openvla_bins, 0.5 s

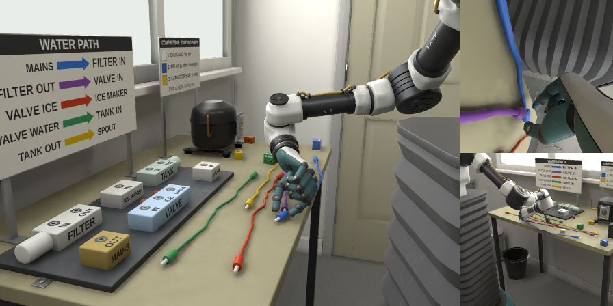R 114 113 851, -49 70 -51, 81 15 -56, 12, tips 15 27 125, 15 65 126, 6 44 75, -10 40 66, -22 39 59. Base. Camera 353, 0 -97 -26

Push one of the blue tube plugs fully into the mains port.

127 132 129 129 128 126 15 128 134 128 128 123 128 128 128 128 128 128 128 128 128 128 128 128 128
